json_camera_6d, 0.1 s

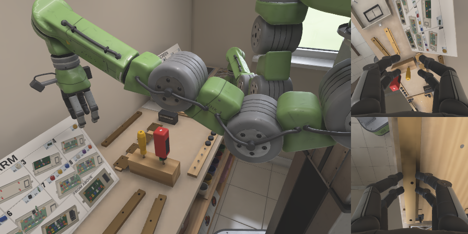R 308 -97 1251, 3 83 56, -90 -23 38, 22, tips 18 -20 146, 18 19 146, -18 19 145, -18 -19 145. L -257 -2 619, 3 83 56, -64 -42 65, 39, tips 18 27 147, 18 -27 147, -18 -27 147, -18 27 147. Base. Camera 676, -3 -83 -56
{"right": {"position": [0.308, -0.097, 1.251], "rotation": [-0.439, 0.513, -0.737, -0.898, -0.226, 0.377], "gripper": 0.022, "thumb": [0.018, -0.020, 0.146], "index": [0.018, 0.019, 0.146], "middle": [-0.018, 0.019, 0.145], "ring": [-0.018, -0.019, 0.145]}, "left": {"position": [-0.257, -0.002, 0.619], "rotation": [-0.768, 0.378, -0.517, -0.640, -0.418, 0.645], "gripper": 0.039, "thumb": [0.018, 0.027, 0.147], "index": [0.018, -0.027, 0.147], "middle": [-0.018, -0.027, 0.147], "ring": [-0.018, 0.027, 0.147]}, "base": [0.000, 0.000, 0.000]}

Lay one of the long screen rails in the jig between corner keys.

{"right": {"position": [0.308, -0.092, 1.254], "rotation": [-0.440, 0.513, -0.737, -0.898, -0.227, 0.378], "gripper": 0.008, "thumb": [0.018, -0.005, 0.140], "index": [0.018, -0.001, 0.137], "middle": [-0.018, -0.003, 0.137], "ring": [-0.018, 0.004, 0.136]}, "left": {"position": [-0.257, -0.001, 0.619], "rotation": [-0.768, 0.378, -0.517, -0.640, -0.419, 0.645], "gripper": 0.039, "thumb": [0.018, 0.027, 0.147], "index": [0.018, -0.028, 0.147], "middle": [-0.018, -0.028, 0.147], "ring": [-0.018, 0.028, 0.147]}, "base": [0.000, 0.000, 0.000]}
